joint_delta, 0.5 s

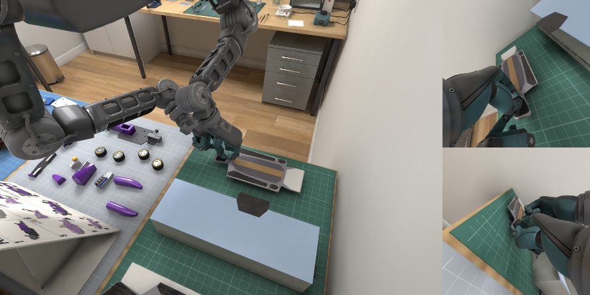R joints -18 10 -67 96 -68 -84 68, 206 -20 880, 21 -41 -89, 98 5 20, 0, tips 33 78 95, 30 113 121, 6 40 64, -10 38 58. L joints 31 19 -96 104 -1 -92 103, 286 -13 897, -10 3 -100, -98 -16 9, 0, tips 16 -40 121, 17 -60 124, 6 -44 70, -10 -40 62. Torso joints 731. Base. Camera 467 -461 1470, -27 62 -74, 92 38 -2

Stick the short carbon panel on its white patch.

R499500502499509501491500t500500500i501488503m500500500r500500500 L504498507495505505494500t500496500i500505499m500500494r500498495 B500500500
